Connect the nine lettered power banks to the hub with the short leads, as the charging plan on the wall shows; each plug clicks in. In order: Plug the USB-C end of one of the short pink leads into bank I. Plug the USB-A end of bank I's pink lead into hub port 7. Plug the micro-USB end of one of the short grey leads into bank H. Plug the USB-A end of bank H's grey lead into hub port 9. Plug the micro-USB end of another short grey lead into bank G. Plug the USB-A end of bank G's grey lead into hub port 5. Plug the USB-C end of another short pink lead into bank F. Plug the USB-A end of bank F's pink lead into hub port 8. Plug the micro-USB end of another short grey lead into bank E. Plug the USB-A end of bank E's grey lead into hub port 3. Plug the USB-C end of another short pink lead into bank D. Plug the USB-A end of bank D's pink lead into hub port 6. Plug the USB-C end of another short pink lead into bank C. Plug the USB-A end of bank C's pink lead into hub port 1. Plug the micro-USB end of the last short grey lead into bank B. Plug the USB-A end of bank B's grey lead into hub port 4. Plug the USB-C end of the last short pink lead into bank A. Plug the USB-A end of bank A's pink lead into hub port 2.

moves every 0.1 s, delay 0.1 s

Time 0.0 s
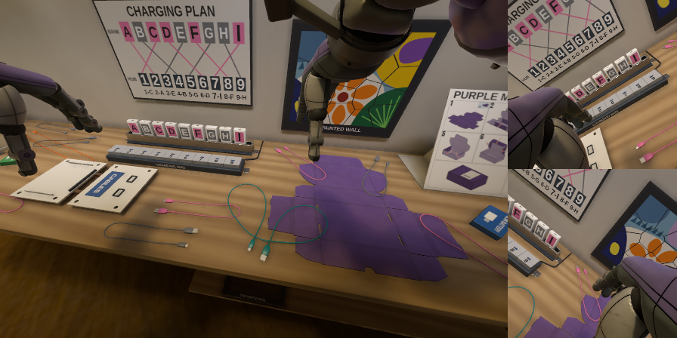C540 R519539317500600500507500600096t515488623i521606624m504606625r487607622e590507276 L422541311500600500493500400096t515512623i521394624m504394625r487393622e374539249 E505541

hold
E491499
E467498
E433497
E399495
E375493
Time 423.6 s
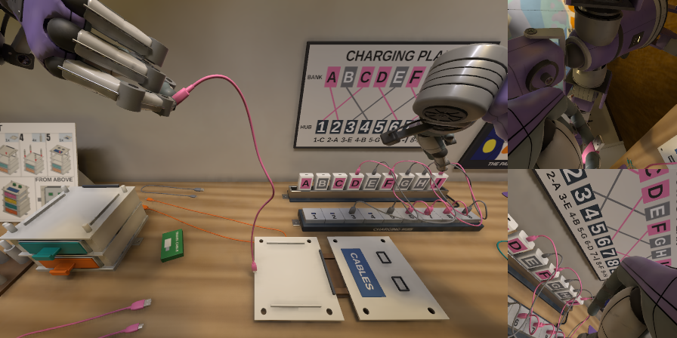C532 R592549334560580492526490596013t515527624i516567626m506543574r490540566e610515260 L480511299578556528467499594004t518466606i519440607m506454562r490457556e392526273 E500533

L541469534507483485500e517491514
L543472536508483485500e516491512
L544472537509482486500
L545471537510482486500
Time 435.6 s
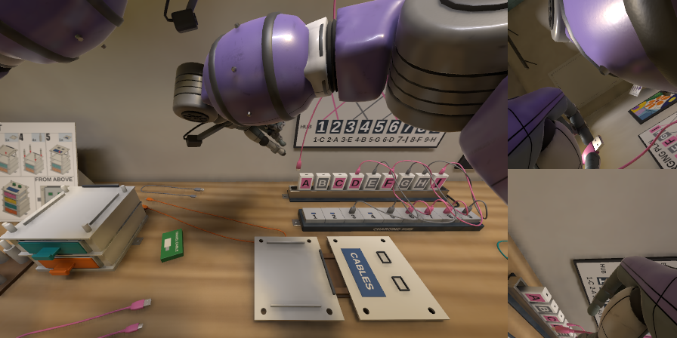C532 R513549349575566494516491598013t515527624i516567626m506543574r490540566e537502291 L521480336561505579421500561004t517467606i518440608m506455563r490457556e416513287 E500533

R504503501500499500500
R508508502500498500500
R513513503500496500500i499500500 Lt500496499i501505497r500500501
R516516504500495500500t500501500i499499500
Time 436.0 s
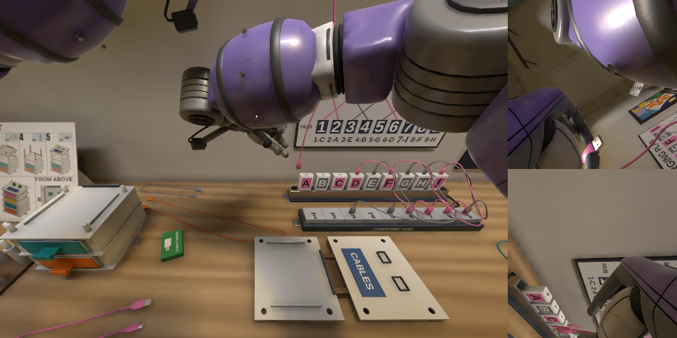C532 R514550349575566495514491599013t515527624i516566626m506543574r490540566e539502291 L521480336561505579421500561004t517467606i518440608m506455563r490457556e416513287 E500533

R517516503500496500500
R516515502e514502501
R513513501t500501500e512500499
R512510501
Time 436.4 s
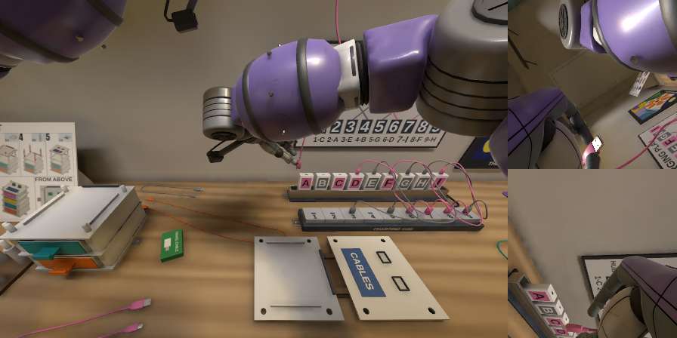C532 R522557351575566499509491599012t515528624i515566626m506543574r490540566e545503292 L521480336561505579421500561004t517467607i518440607m506455563r490457557e416513287 E500533

R509508500
R506505500
R503503500
hold
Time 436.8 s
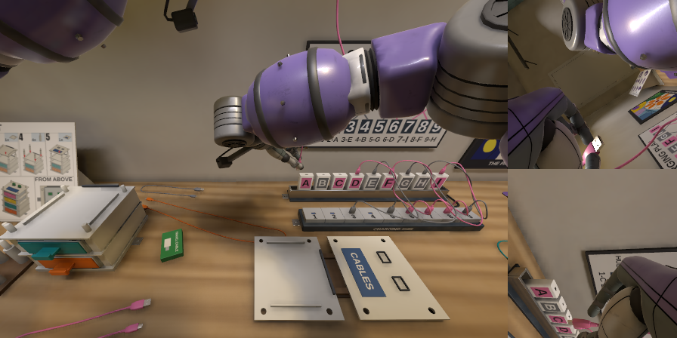C532 R525560351575566499509491599011t515528624i515566626m506543574r490540566e548504292 L521480336561505579421500561004t517467607i518441607m506455563r490457557e416513287 E500533

hold
hold
R500501500
Rt500502500i501495500
Rt500505500i501493500
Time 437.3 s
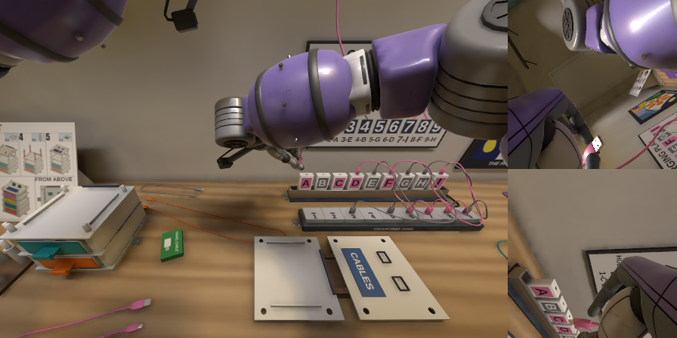C532 R525560351575566499509491599011t515528624i515566626m506543574r490540566e549504292 L521480336561505579421500561004t517467607i518441607m506455563r490457557e416513287 E500533

Ri501493500
Rt499504500i500493500
Rt499504500i500493500
Rt500504500i501493499
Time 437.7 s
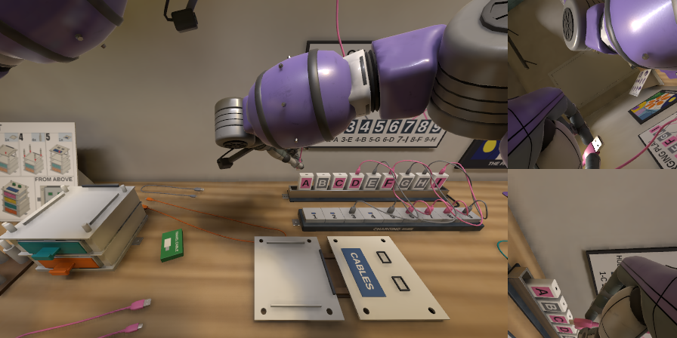C532 R525560351575566499509491599002t515533624i516557626m506543574r490540566e549504292 L521480336561505579421500561004t517467607i518441607m506455563r490457557e416513287 E500533

Rt500505500i501494499 Lt500495497i500503498
Rt500501500i500497499
Rt501505498i501494498r500500499
Rt501509497i502489496m500500497r500500497
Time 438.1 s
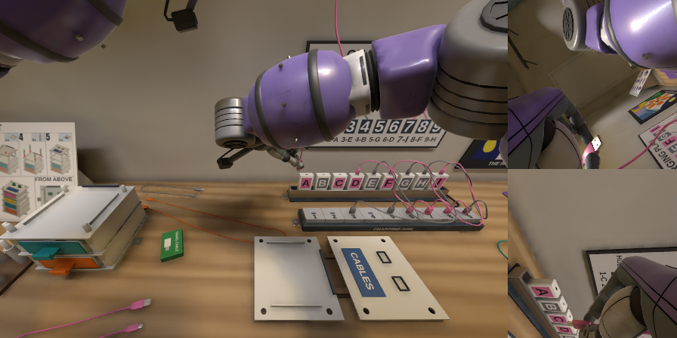C532 R525560351575566499509491599000t515535625i516553626m506543574r490540566e549504292 L521480336561505579421500561004t517467606i518440607m506455563r490457557e416513287 E500533

Rt502514495i502489496
Ri501492497m500500497r500500497
Rt501514495m500500497r500500497
Rm500500497
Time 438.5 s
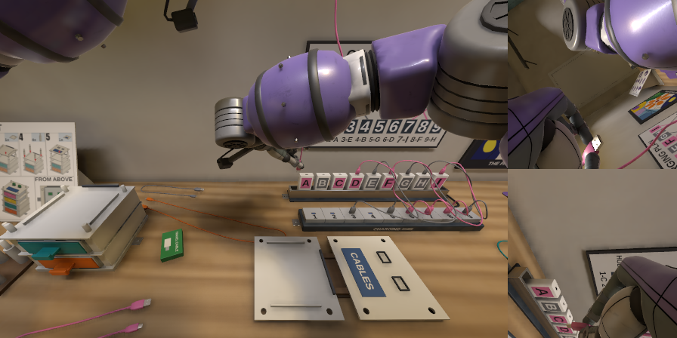C532 R525560351575566499509491599000t515534625i517549625m506543571r490540563e549504292 L521480336561505579421500561004t517467606i518440607m506455563r490457557e416513287 E500533

Rt502513496m500500497r500500497
R501501501m500500497r500501497
R506502504 L503503502
R513504508501499500500t502514496m500500497r500501497 L508508505
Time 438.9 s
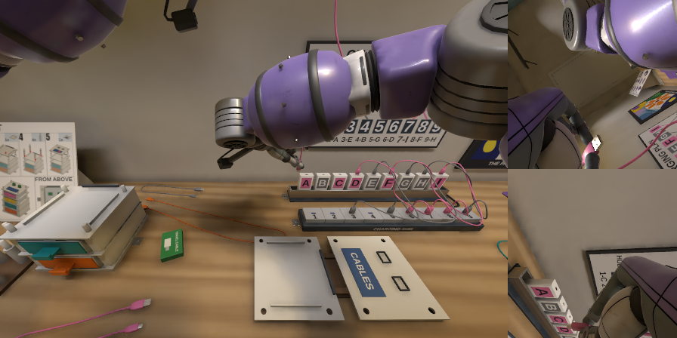C532 R525561351575566499509491599000t515534624i517549625m506543567r490541559e549504292 L521480336561505579421500561004t517467606i518440607m506455563r490457557e416513287 E500533

R523506514e521510502 L514514510
R531508518e525514503 L518518514
R536509521i501493498m500501498r500501499e525512501 L520520516
R536509522e521508499 L520520515
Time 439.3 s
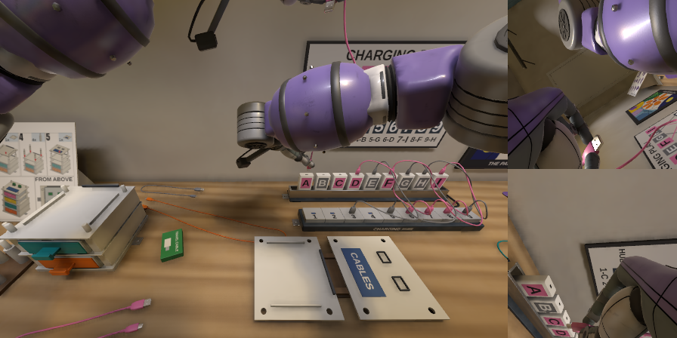C532 R535563357575566500509490599000t515534625i517549625m506543565r490542556e555508293 L527486340561505579421500561004t517467606i518440607m506455563r490457557e419515289 E500533

R535510521 L519519515
R535510521501499500500 L520520515
R536510522t502513496i502490496m500501499r500501500 L521521515
R537510522 L521521515
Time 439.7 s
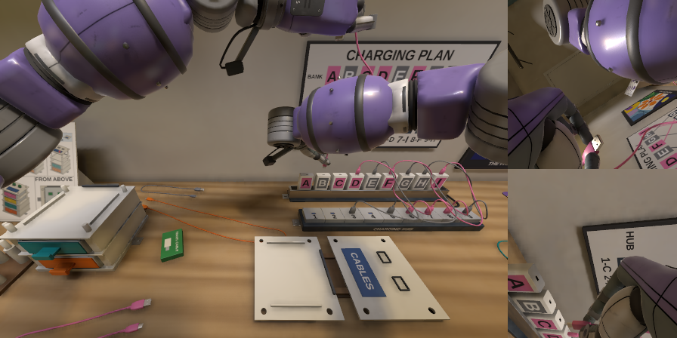C532 R550567366575566501508490599000t515536624i517552626m506544563r490543556e563512293 L535494347561505579421500562004t517467606i518440607m506455563r490457557e427519293 E500533

R535509521 L519519515e517508505
R534509521501499500500 L519521515e519509506
R526511516e512516500 L519519514500499500500e521510504
R519513511e510515500 L521520515
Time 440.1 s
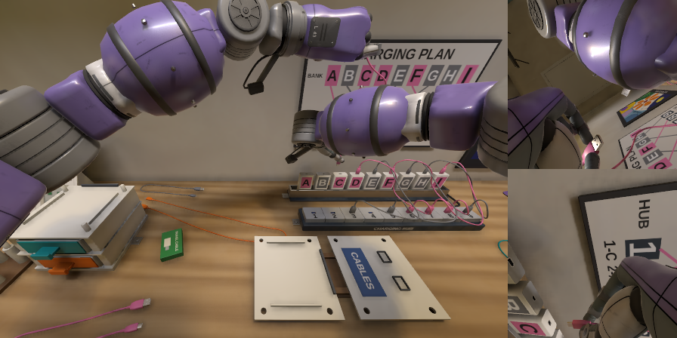C532 R564571375575566501507490599000t515537624i517553626m506545562r490544556e569516293 L543502353561505579421500562004t517467606i518440607m506455563r490457557e435523296 E500533

R510516506e504512501 L520521515
R504515502 L518519514
R500513500 L514515511
R499510500 L511511508
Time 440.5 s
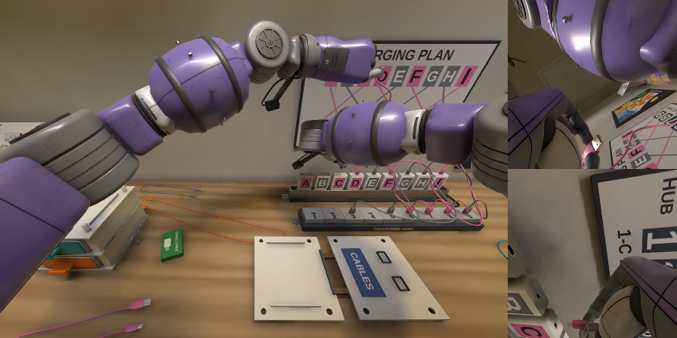C532 R568576377575566502507489599000t515537624i517553626m506545562r490544556e571522293 L550510358561505579421500561004t517467606i518440607m506455563r490457557e444530298 E500533

L506506504
hold
hold
hold
hold
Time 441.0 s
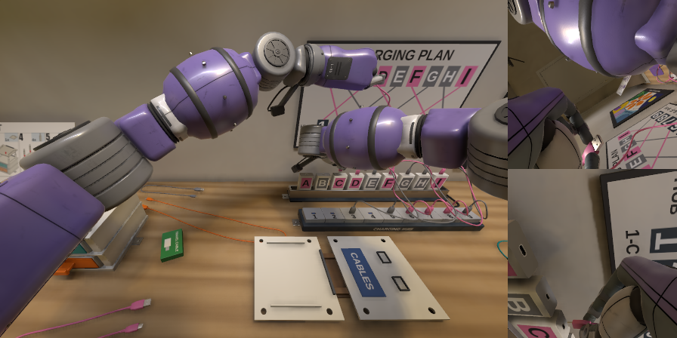C532 R568579377575566502507489599000t515537624i517553626m506545562r490544556e571523294 L553513360561505579421500561004t517467606i518440607m506455563r490457557e448532298 E500533

hold
L500499500
L500498500
hold
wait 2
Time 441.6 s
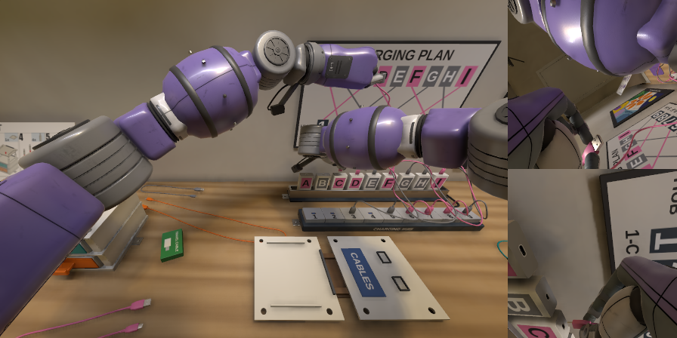C532 R568579377575566502507489599000t515537624i517553626m506545562r490544556e571523294 L553512360561505579421500561004t517467606i518440607m506455563r490457557e448532298 E500533

R501501499
R501501499501499499500t503511496
R501502498502497499500
R501502498503496499500
R502501498502497499500
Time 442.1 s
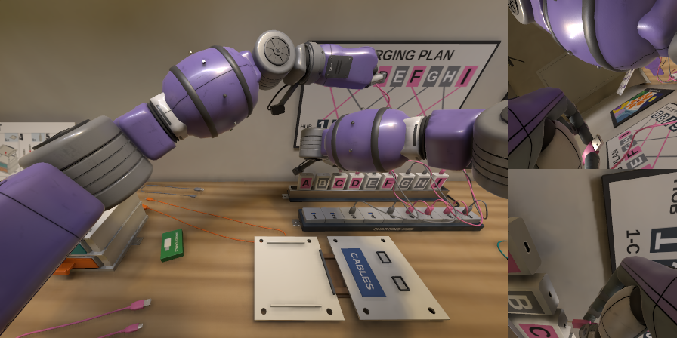C532 R568580377575566505504487599000t516537624i517553626m506545562r490544556e572523293 L553512360561505579421500561004t517467606i518440607m506455563r490457557e448532298 E500533

R501501499501498499500
hold
hold
hold
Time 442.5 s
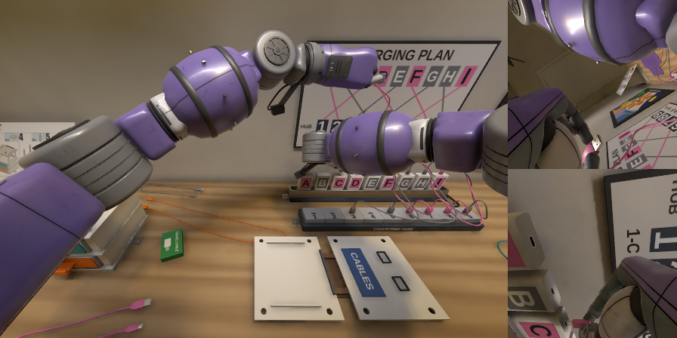C532 R568580376576565508502486599000t516537624i517553626m506545562r490544556e574523293 L553512360561505579421500561004t517467606i518440607m506455563r490457557e448532298 E500533

R501500499
hold
R501500500e503505500
Re504508500
R501502500
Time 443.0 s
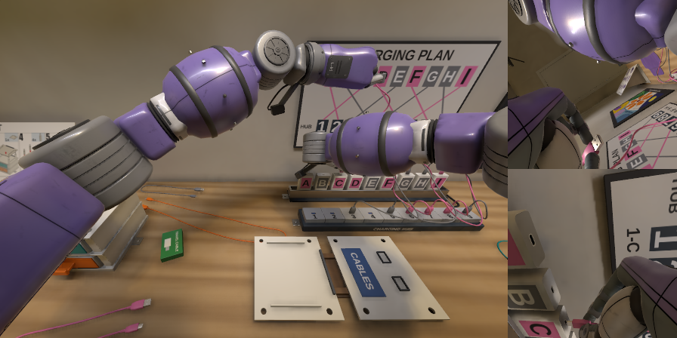C532 R569580376576565508502486599000t516537624i517553626m506545562r490544556e575523292 L553512360561505579421500561004t517467606i518440607m506455563r490457557e448532298 E500533

R500503500
Li501504499
R499502500
R500503500
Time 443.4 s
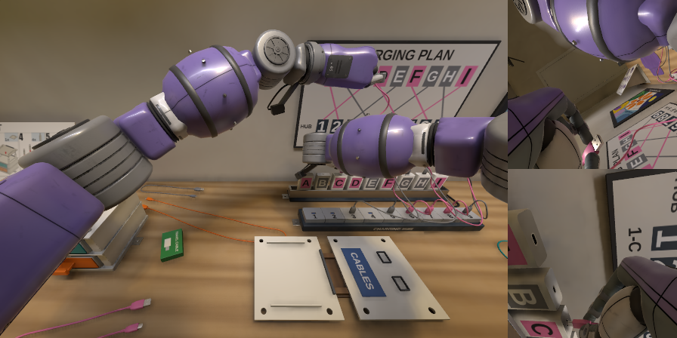C532 R569580376576565508502486599000t516537624i517553626m506545562r490544556e575525292 L553512360561505579421500561004t517467606i518440607m506455563r490457557e448531298 E500533

hold
hold
R500502500500500500500
hold
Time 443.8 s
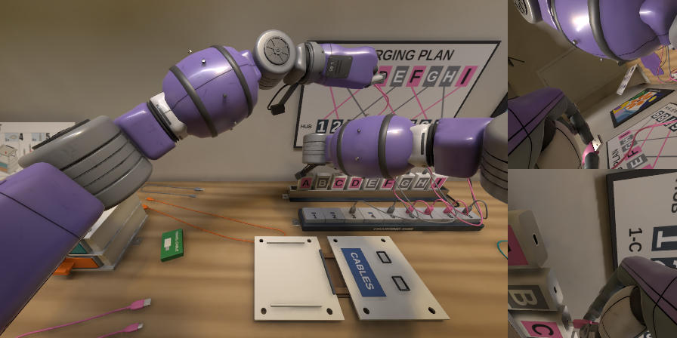C532 R569580376576564508502486599000t515537624i517553626m506545562r490544556e575525293 L553512360561505579421500561004t517466606i519440607m506455563r490457557e448532299 E500533

hold
R501500500
R500498500
R499498500
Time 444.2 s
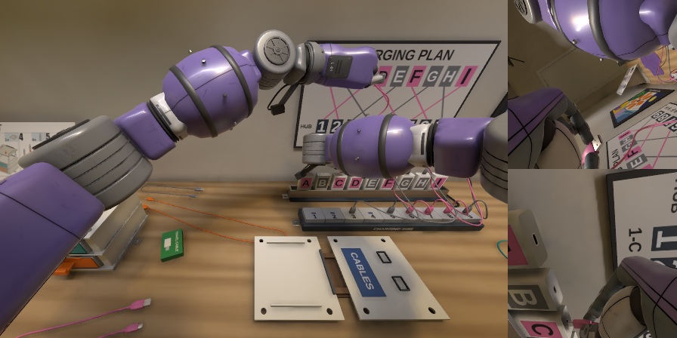C532 R569580376576564508502486599000t515537624i517553626m506545562r490544556e575525292 L553512360561505579421500561004t517466606i519440607m506455563r490457557e448532298 E500533

hold
R499499500
R499500500
R499501500
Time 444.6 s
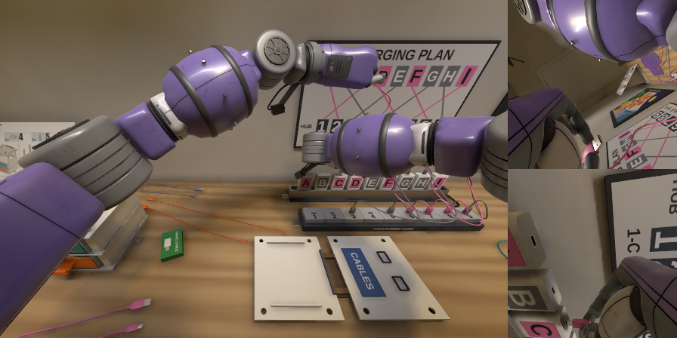C532 R568580376576565508502486599000t516537624i517553626m506545562r490544556e575525292 L553512360561505579421500561004t517466606i519440607m506455563r490457557e448531298 E500533

R500502500
R500502500
R500502500
R500502500
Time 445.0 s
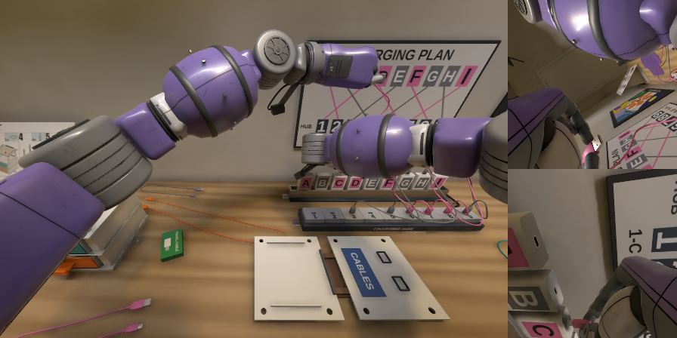C532 R568580376576564508502486599000t516537624i517553626m506545562r490544556e575525293 L553512360561505579421500561004t517466606i519440607m506455563r490457557e448531298 E500533

hold
hold
hold
R501499500500500506500
R502499500500500512500
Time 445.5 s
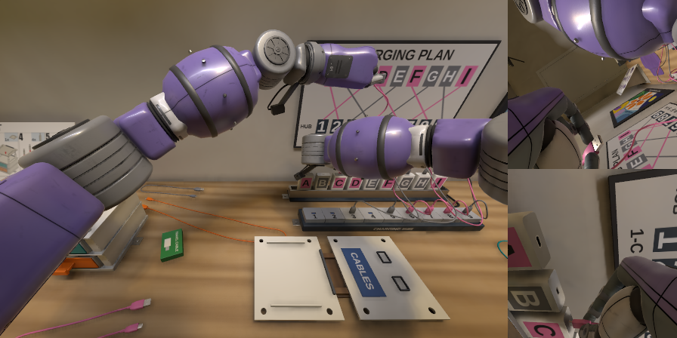C532 R568581376576564508502486599000t516537624i517553626m506545562r490544556e575526293 L553512360561505579421500561004t517467606i519440607m506455563r490457557e448531298 E500533

R502499500500500516500
R502500500500500516500 Lt502495498
R502500500500500516500
R502500500500500516500t501510497i502487495e515499491
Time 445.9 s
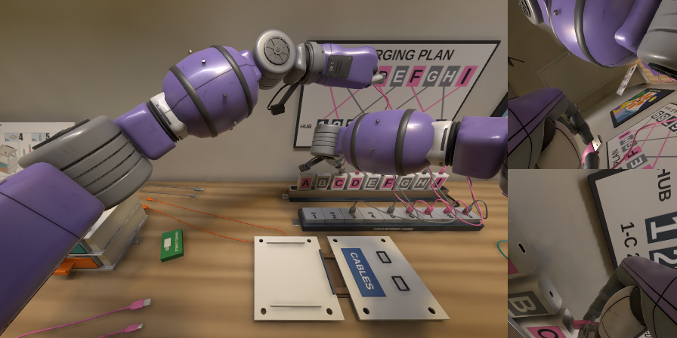C532 R568581376562578508504486599000t516537624i517553626m506545562r490544556e581525290 L553512360561505579421500561004t517467606i519440607m506455563r490457557e448532298 E500533

R502499500500500516500
R502499500500500515500
R502500500500500510500
hold
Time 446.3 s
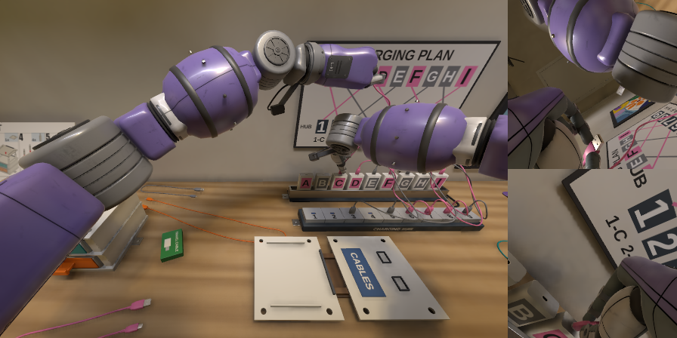C532 R568582376544590508507488599000t515537624i517553626m506545562r490544556e587526286 L553512360561505579421500561004t518467606i519440607m506455563r490457557e448532298 E500533

hold
hold
hold
R499501500501500500500t502518493i503480491m500499501r500499501
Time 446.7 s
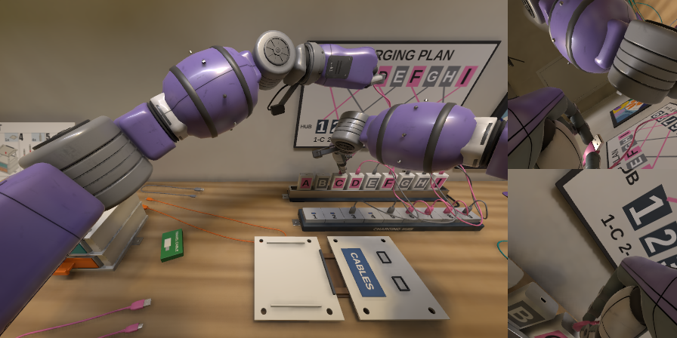C532 R569582376541591508508488599000t515537624i517552626m506545562r490544556e588526286 L553512360561505579421500561004t518467606i519440607m506455563r490457557e448532298 E500533

R499502499502501500500t504527488i505470484
R500504499504504500500t504529487i506469483m500500501
R500507498506508500500r500500499
R500509498506510500500m500501500
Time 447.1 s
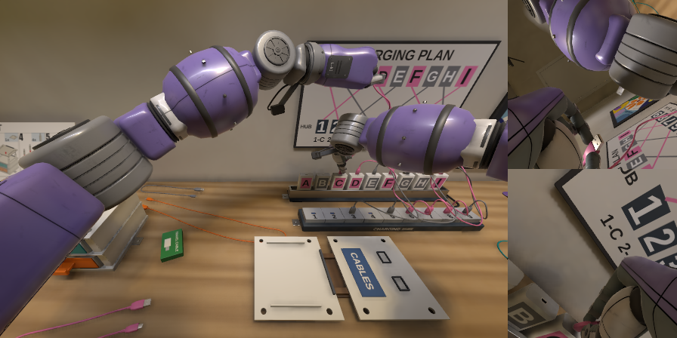C532 R568582376541591509509486599000t514537624i517552625m506544563r490543557e588526286 L553512360561505579421500561004t518467606i519440607m506455563r490457557e448532298 E500533

R500510498505510500500m500500499
R500512498505510499500
R500513498504510499500e491504506
R500514498504510499500
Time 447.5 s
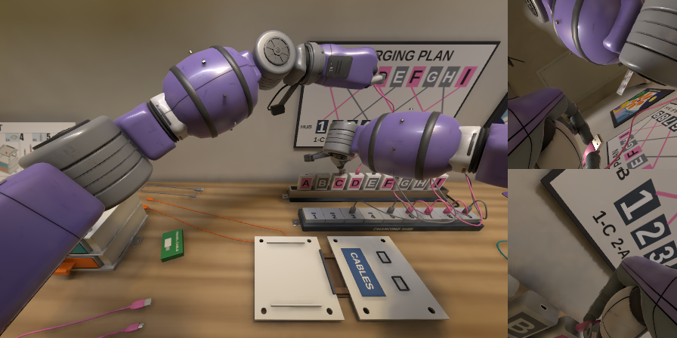C532 R568583376543590513523476594000t511539623i516552626m506545563r490543556e586528287 L553512360561505579421500561004t518467606i519440607m506455563r490457557e448532299 E500533

R501514498503509499500
R501515497502509499500
R502515497502508499500i507467483
R502515497501506499500
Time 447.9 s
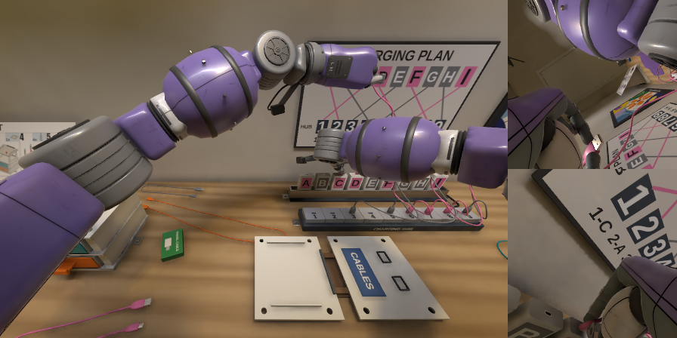C532 R568584376546588513534469589000t508542622i516553626m506545563r490543556e583529290 L553512360561505579421500561004t518467606i519440607m506455563r490457557e448532299 E500533

R503513498
R503508499495493501500t511523490i507465481
R504503499492484502500
R504502499494486501500
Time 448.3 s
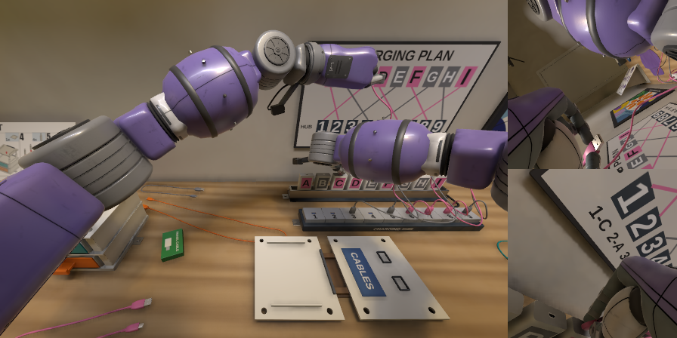C532 R567584376546588513536468588000t506544621i516554626m506545563r490543556e582529290 L553512360561505579421500561004t518467606i519440607m506455563r490457557e449532299 E500533

R503504499497494500500
hold
hold
hold
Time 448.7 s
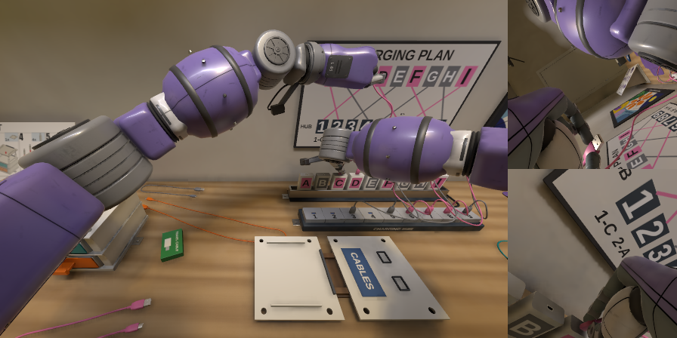C532 R567583376544589515524472593000t507542622i517553626m506545563r490543556e586528288 L553512360561505579421500561004t518467606i519440607m506455563r490457557e448532299 E500533

R502501500497497501500t510522491i506469484
R501499500496494501500t510518493i505473487
R501498499497495501500t509512496i503481492m500500503r500500502
R501499499t508501500i501496497m500499506r500498506
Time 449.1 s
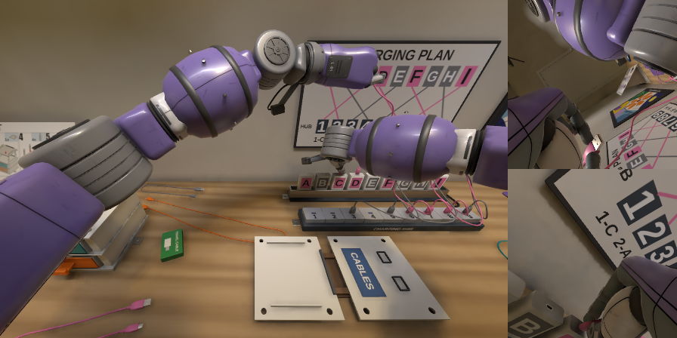C532 R567583376543589514521475595000t508541622i517553626m506545563r490543556e587528287 L553512360561505579421500561004t518467606i519440607m506455563r490457557e448531298 E500533

Rt506492502i498509500m500499510r500499507
Rt506491502i498507499m500499508r500500507
Rt504492502i498507499m500500506r500499507
Rt501496501i499502500m500500502r500499507
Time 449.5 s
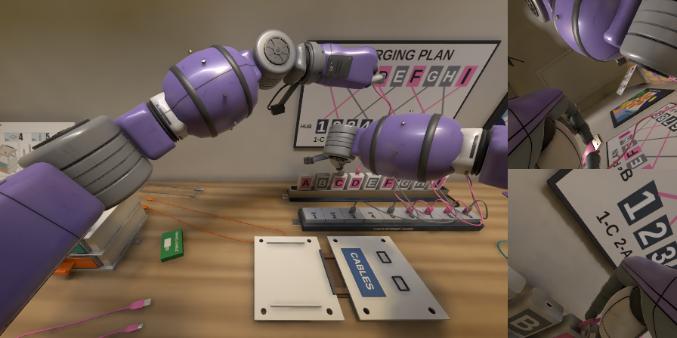C532 R568583375542590514520476595001t514536624i516559626m506544572r490542562e587528286 L553512360561505579421500561004t518467606i519440607m506455563r490457557e448531298 E500533

Rt500499500i500501500m500500501r500498505
Rt500498500i500502500
R499498500499500499500t500495500i500505500
R497495500498499497500
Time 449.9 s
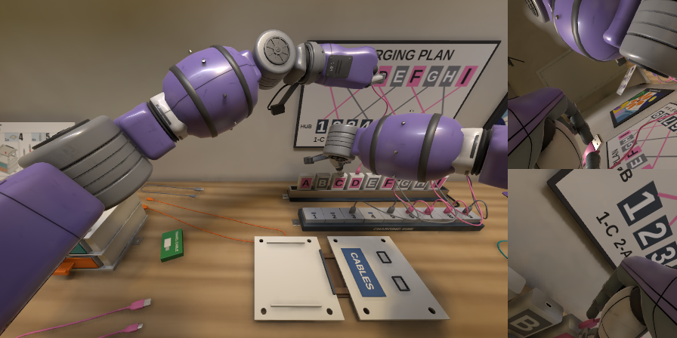C532 R568583375542590514520476595006t515532625i515562626m506544574r490540569e587528286 L553512360561505579421500561004t518467606i519440607m506455563r490457557e448531298 E500533

R494493500496497491500r500500499e490491506
R493492501494495486500r500501498e483489508
R491492502491493481500r500501497
R492494502490493479500
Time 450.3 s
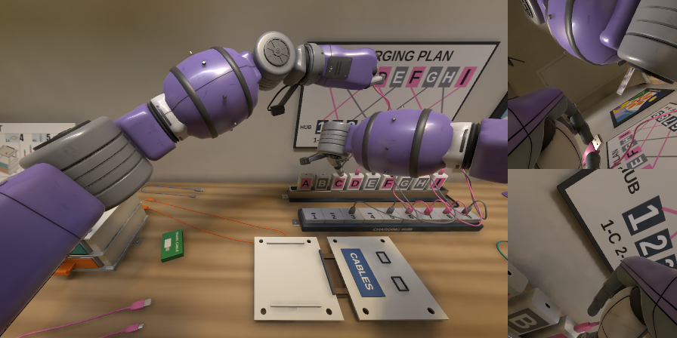C532 R566581376552585511513479597013t515527625i515566626m506544574r490540568e583525289 L553513361561505579421500561004t518467606i519440607m506455563r490457557e448532298 E500533

R494495502492494482500
R496497501495495487500 Lt499495498
R498499500497497493500
hold
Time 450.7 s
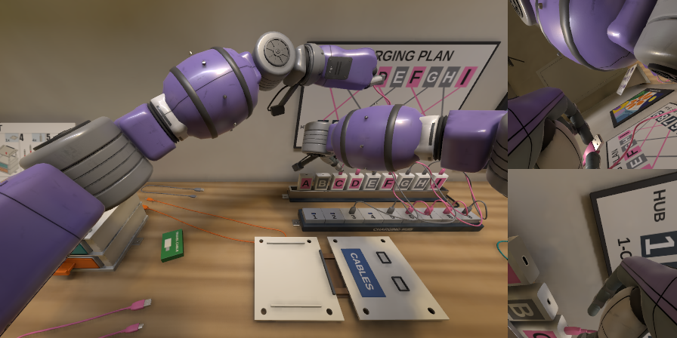C532 R564578376570571508501488599013t515527625i515566626m506544574r490540566e576524292 L553513361561505579421500561004t518467606i519440607m506455563r490457557e448532298 E500533

R500500500
hold
hold
R498496494
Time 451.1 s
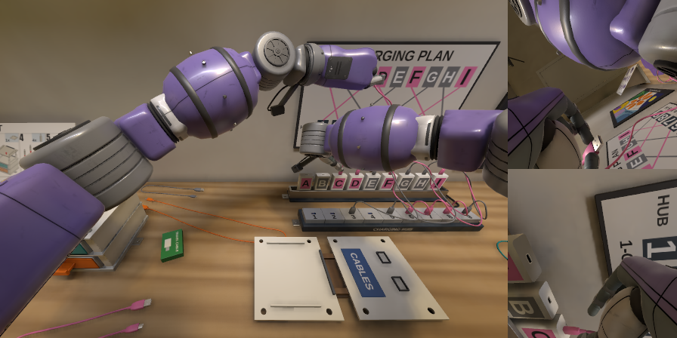C532 R564578376572569508499490599013t515527625i515566626m506544574r490540566e575523292 L553513361561505579421500561004t516466606i519440608m506455563r490457557e448532298 E500533

R496492486
R497486472e516485489
R500483460500498500500e524481483 Lt501496498m500500501
R508479449500493500500e540479470
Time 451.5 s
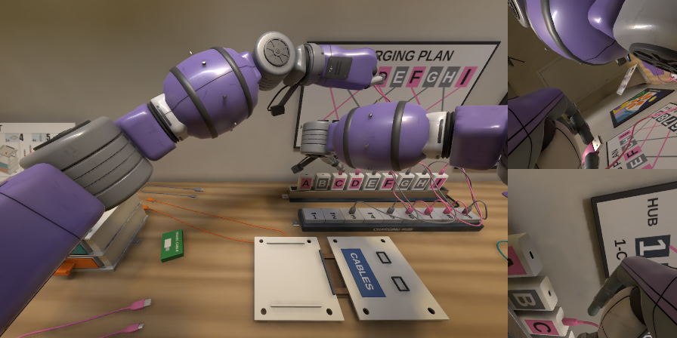C532 R563575370572569508499489599013t515527625i515567626m506544574r490540566e579521290 L553513360561505579421500561004t516466606i519440608m506455563r490457557e448532298 E500533

R516478445499488500500e552487459 Li500503498r500501501
R522476443499483500500e562499446 Lm500500501
R523477446499479501500e563513436
R518479454499478504500e556522433
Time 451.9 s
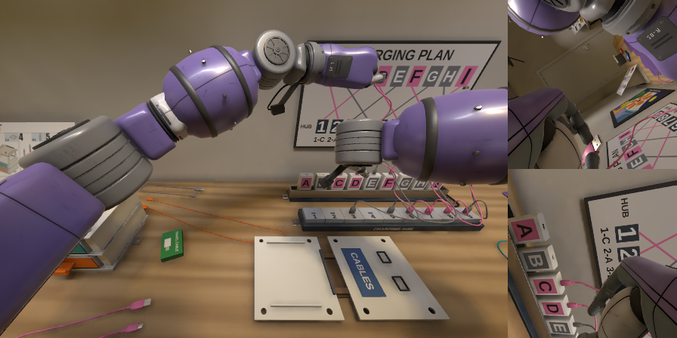C532 R568566349569569520483489598013t515527625i515567626m506544574r490540566e599515274 L553512360561505579421500561004t517467606i518440607m506455564r490458557e448532298 E500533

R510482465498477508500e543527437
R502485476497476513500e531526444
R496489485497476516500
R493491490497476517500
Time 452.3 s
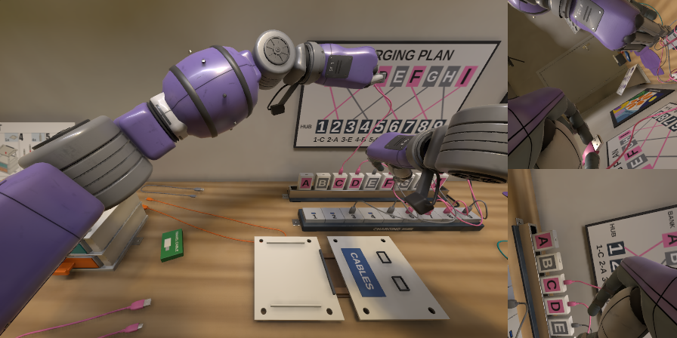C532 R572558335552576539453487587013t515527625i515567626m506544574r490540566e618525248 L553512360561505579421500561004t517466606i518440607m506455565r490458558e448532299 E500533

R492490491496475518500
R492490491496475518500
R493490492497475519500
R493491492497475519500
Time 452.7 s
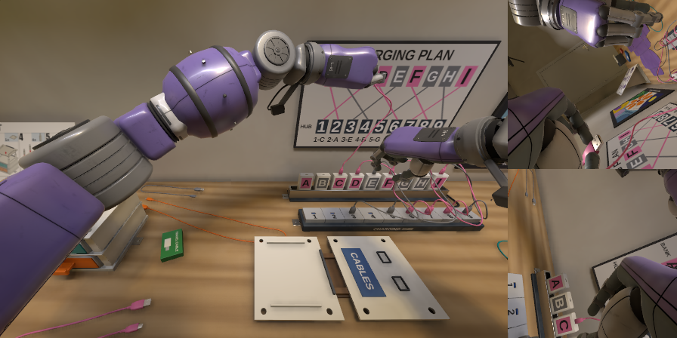C532 R567555330517587546430478568013t515527625i515567626m506544574r490540566e622531235 L553512360561505579421500561004t517466606i518440607m506455565r490458558e448532298 E500533

R493491493497475519500
R492492494497476519500
R492492494496475519500 L499501499500501500500
R492492494496475519500 L496507495498503500500
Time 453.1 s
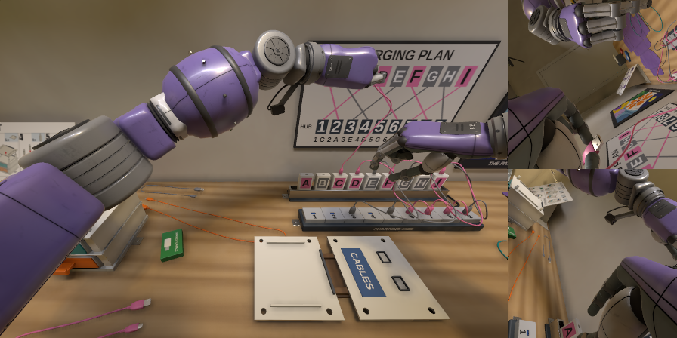C532 R562552327479589541419461543013t515527625i515567626m506544574r490540566e623533233 L553512360561505579421500561004t517466606i518440607m506455565r490458558e448532298 E500533

R491492495497476518500 L492513490497505501500
R492494496498480515500 L490517487496506501500
R494495497498485512500 L489517486495507501500
R496496498498488509500 L490517486495507501500
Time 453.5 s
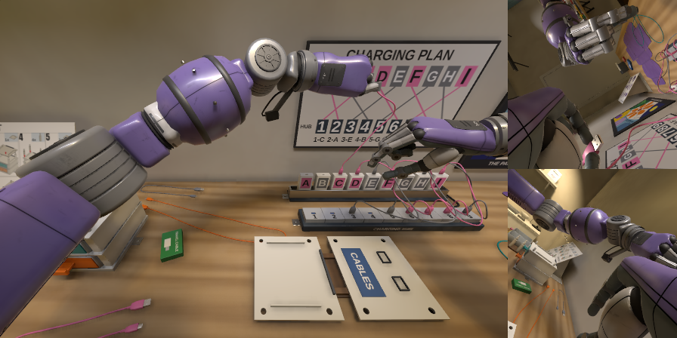C532 R558548324447581525420442518013t515527625i515567626m506544574r490540566e621532240 L551517357565509575424501565004t517466606i518440607m506455565r490458558e444535298 E500533

R496497498498489508500e495517517 L489519485495508501500e486514498
R495498497498489508500e494524518 L485526480494510501500
R496499497498490508500e494524517 L480533475492513502500
R494499498499493505500e495516513 L478538471490515502500t501495498i501505498
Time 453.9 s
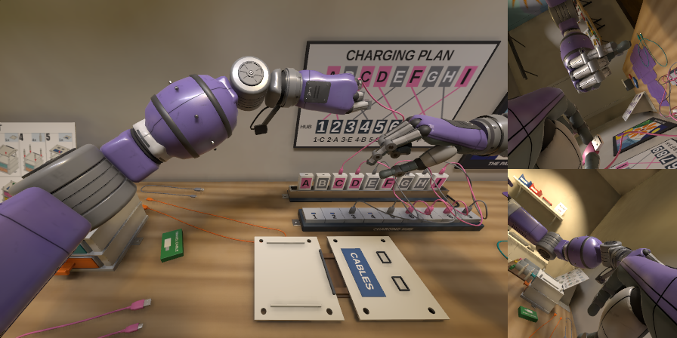C532 R556547322435574513426433507013t515527625i515567626m506544574r490540566e619537247 L546525350573515567432506573004t517466606i518440607m506455565r490458558e438542298 E500533

R492499500e497509507 L478538471490515502500t501494498m500500499r500499499
R488500500e498504505 L478538470490515502500t501493497i501506497
R484501500e498506504 L479538470490515502500i501507497m500500498
R481500500e497507506 L479538471490515502500t501492496r500500499
